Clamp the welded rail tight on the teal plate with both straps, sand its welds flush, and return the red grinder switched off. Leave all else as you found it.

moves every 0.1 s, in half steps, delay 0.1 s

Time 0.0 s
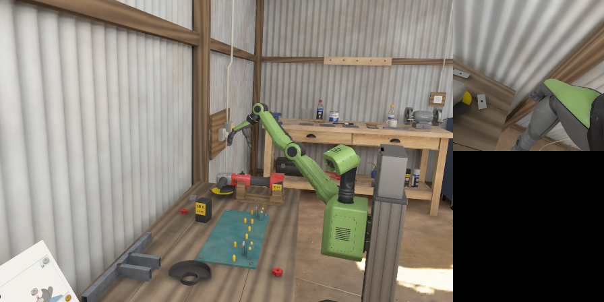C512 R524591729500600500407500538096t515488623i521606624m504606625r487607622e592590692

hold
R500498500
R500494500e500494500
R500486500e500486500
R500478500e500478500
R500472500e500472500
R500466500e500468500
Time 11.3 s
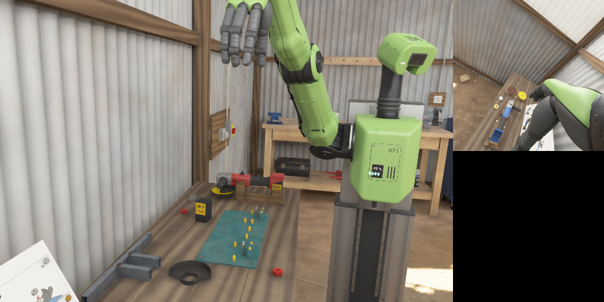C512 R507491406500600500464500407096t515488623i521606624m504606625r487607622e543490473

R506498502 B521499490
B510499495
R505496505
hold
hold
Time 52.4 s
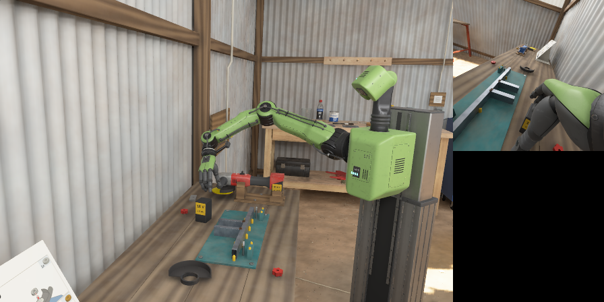C512 R493615616525596484467493406079t515488623i517605624m504557607r489564614e550540655

Rm501494479
Rm500499493
Rr500500496
R496498506500502500500t500506502i500495502m500500499
R480494528504506502500t500512502i500490502
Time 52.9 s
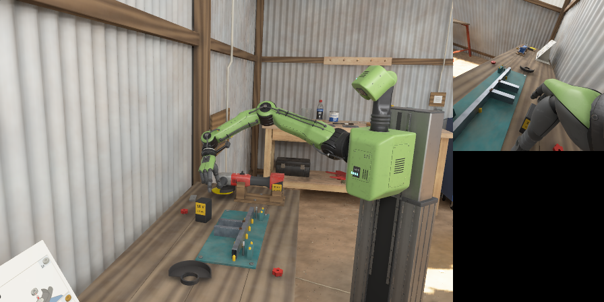C512 R492615617525596484466493406071t515489623i515605624m506543574r490540567e550540655

R465488551506510506500t500511501
R455482573508516508500t500504500i500494500
R453480585510518508500t500501499
R454484593512520510500t500503501i500495501m500500499r500500499
R458490597512522512500t500501500i500499500m500501500
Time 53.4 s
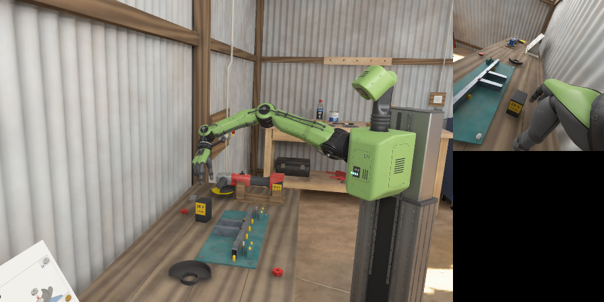C512 R482611634517598487455496411056t516499624i515595625m506543575r490540566e549542655

R466496599512522512500m500501500
R474502602512522514500m500500501
R480510602512522514500
R488514604514524512500t499500500m500499500
R496518604514524510500
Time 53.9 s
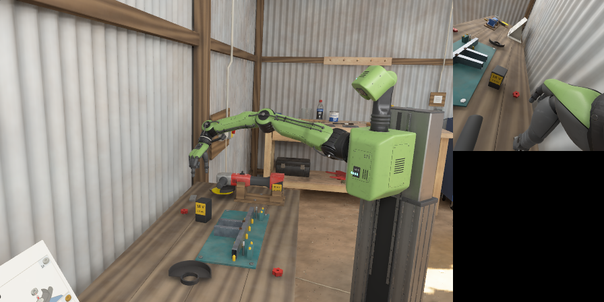C512 R474612661503600495438498422055t516499625i515594625m506544575r490540566e550549659

R504522602512524510500
R516530600508524508500
R526536594506524504500
R539544587502526500500
R549550579496526496500
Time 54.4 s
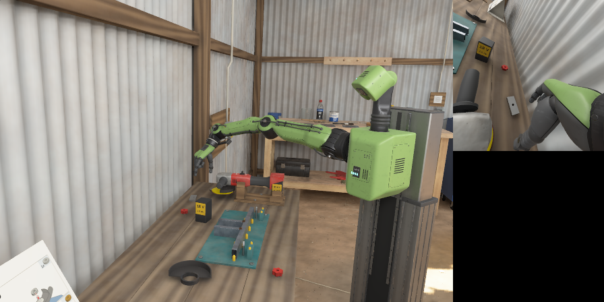C512 R478619688497600503422500438054t515499625i515594625m506543574r490540566e555557665

R557554569492524496500
R557550559492522494500
R547542545494518494500
R534530529496512496500
R518514512498506498500
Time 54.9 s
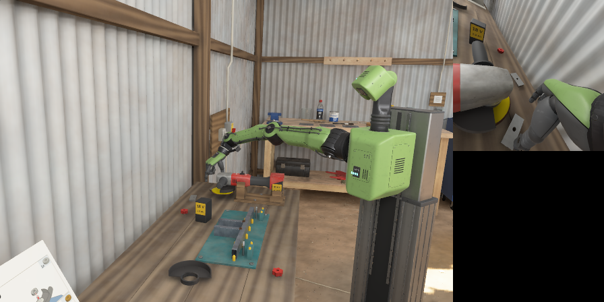C512 R492632704502600497411500455054t515499625i515594625m506543574r490540566e563566673

hold
R500500498
hold
hold
R502518500502500502500
